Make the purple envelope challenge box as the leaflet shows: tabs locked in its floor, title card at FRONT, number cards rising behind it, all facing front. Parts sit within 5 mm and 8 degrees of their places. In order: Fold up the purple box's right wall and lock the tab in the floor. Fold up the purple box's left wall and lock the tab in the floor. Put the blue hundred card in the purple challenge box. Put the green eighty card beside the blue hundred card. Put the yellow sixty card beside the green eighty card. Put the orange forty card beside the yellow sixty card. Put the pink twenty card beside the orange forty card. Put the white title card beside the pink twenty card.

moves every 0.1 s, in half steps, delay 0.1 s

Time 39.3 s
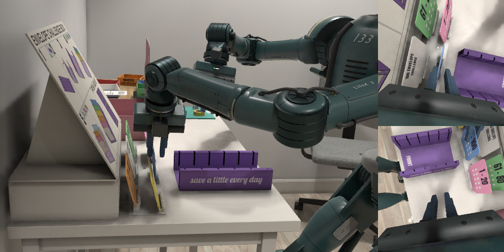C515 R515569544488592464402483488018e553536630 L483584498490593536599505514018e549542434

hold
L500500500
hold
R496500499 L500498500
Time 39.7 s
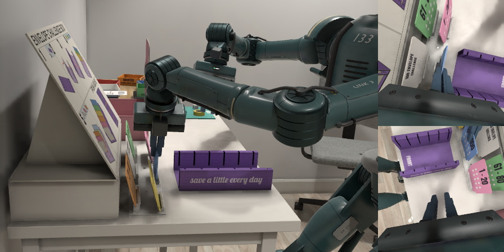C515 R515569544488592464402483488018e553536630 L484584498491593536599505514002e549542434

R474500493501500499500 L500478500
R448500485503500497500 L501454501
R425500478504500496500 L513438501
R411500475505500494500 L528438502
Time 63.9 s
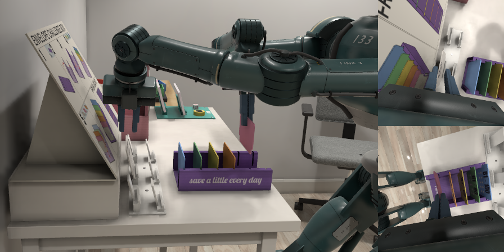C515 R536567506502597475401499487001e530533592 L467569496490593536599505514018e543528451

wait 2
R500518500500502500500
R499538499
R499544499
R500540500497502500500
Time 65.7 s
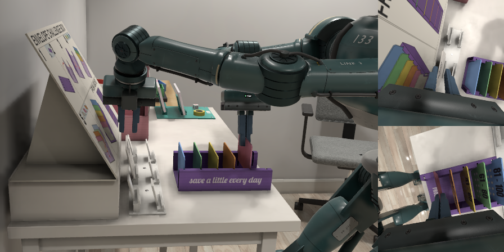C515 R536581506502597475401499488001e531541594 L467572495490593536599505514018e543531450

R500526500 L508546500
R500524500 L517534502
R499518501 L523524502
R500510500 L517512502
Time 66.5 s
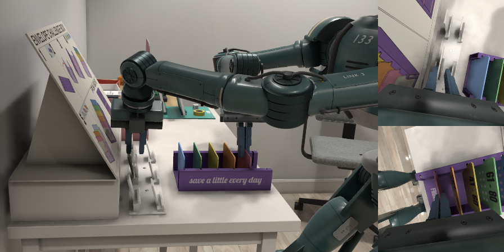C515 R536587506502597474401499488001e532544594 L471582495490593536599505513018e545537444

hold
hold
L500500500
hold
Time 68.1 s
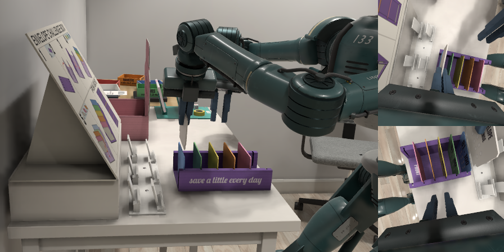C515 R520571534491594467402487488018e546536623 L502565500491593536599505513002e552535424

R475492545496500504500 L605502515
R485496525 L604502517
L600502516498500496500
L576506512
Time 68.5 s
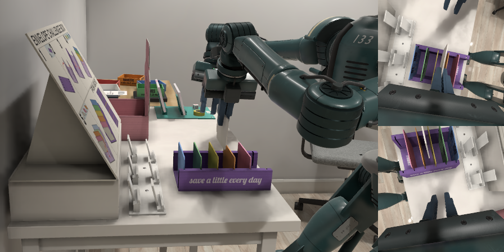C515 R515569545488592464402483488018e553535631 L525565503492593537599503513002e556537417

L549510509500502497500
L524508506
L509504502501500499500
hold
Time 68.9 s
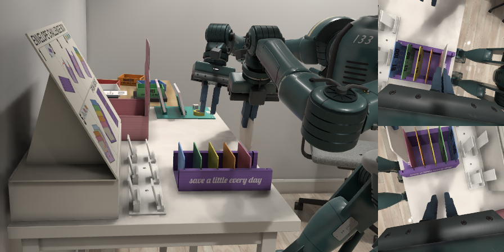C515 R515570545488593464402483488018e553535631 L537566505494593537599501512002e557538416

hold
hold
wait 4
L521500501
L540504501
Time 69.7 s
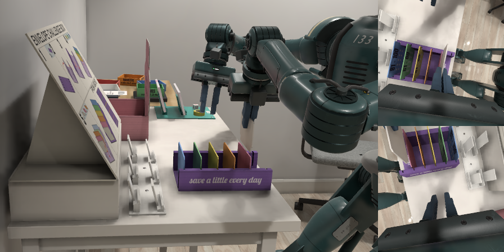C515 R515570545488593464402483488018e553535631 L537567505494593537599501512002e558538415

L543520504500498500500
L534536504
L520542502
L506540500
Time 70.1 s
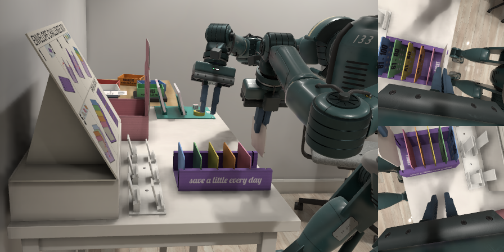C515 R515570545488593464402483488018e553535631 L545571506494593537599501513002e559540414

L500536500
L500530500
L500518500
hold
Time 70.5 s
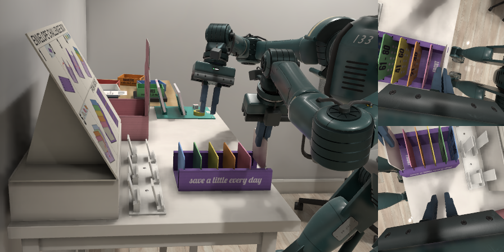C515 R515570545488593464402483488018e553535631 L546579506494593537599501513002e561545414

hold
hold
L500516500
L500532500
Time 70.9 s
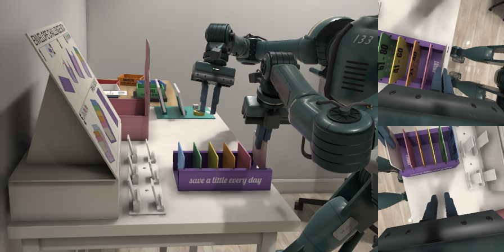C515 R515570545488593464402483488018e553535631 L546580506494593537599501513002e561545414

L499536499
L500530500500500500516
L500518500
hold
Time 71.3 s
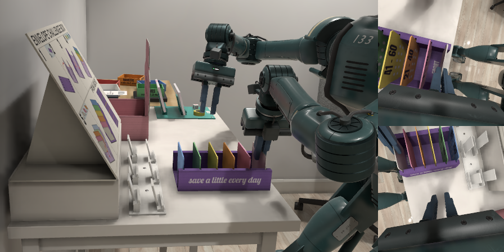C515 R515570545488593464402483488018e553535631 L546587506494593537599501513013e563549413

hold
L500496500
L500472500
L498446496499500501505
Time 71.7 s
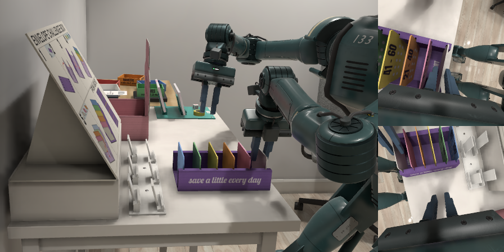C515 R515570545488593464402483488018e553535631 L546586506495593537599501513018e563549413

L485444470497500503500
L471456438497500506509
L461472415498500509500
L459482408498500509506
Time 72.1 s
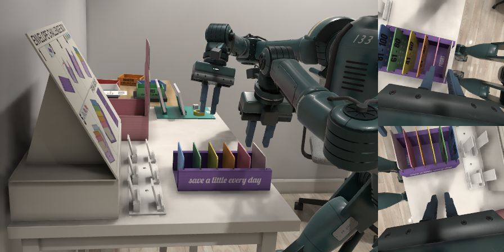C515 R515570545488593464402483488018e553535631 L541575497491593536599504513030e564543409

L456486406496500510500
L456488406496500510506
L458488407496500510500
L460488414498500509503
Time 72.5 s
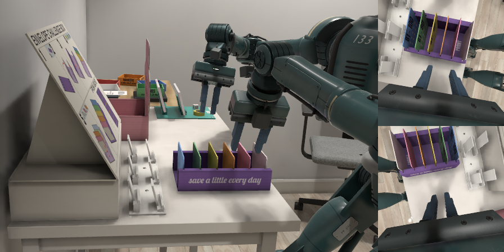C515 R515570545488593464402483488018e553535631 L532572477484593534598512513042e577539397

L467490429497500506500
L475492450497498506500
L486496474
hold
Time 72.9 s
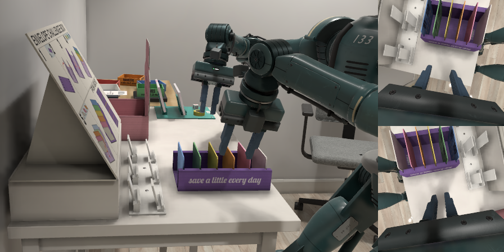C515 R515570545488593464402483488018e553535631 L526570463479592532598517513045e585537391

hold
hold
hold
hold
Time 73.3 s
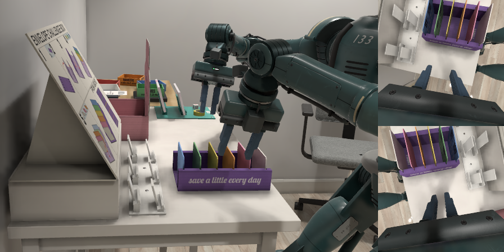C515 R515570545488593464402483488018e553535631 L525570462479593532598517513045e586536391

hold
hold
hold
hold
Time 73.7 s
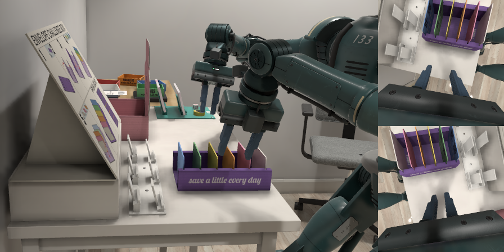C515 R515570545488593464402483488018e553535631 L525570462479593532598517513045e586536391

done
